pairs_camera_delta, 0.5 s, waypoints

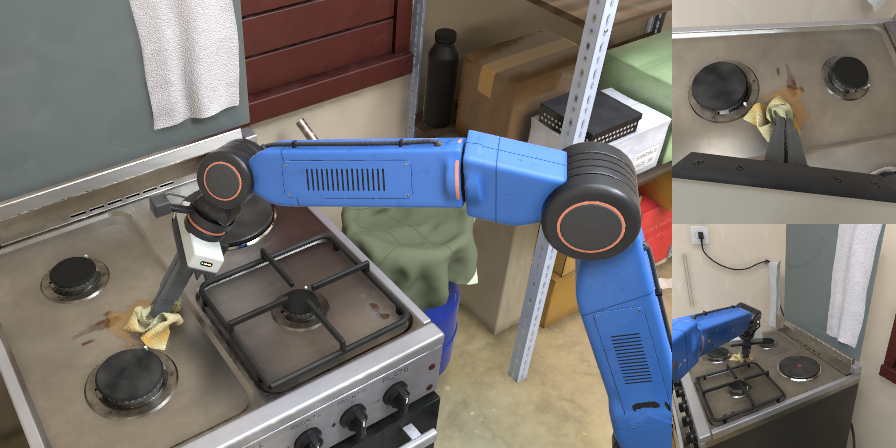R -280 133 1222, -49 76 43, -29 -61 74, 2. Camera 1732, 0 -78 -63

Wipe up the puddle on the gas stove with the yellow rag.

position x=-49 y=-5 z=+12 rotation rx=+0.1 ry=+0.4 rz=-0.4 grip=+3
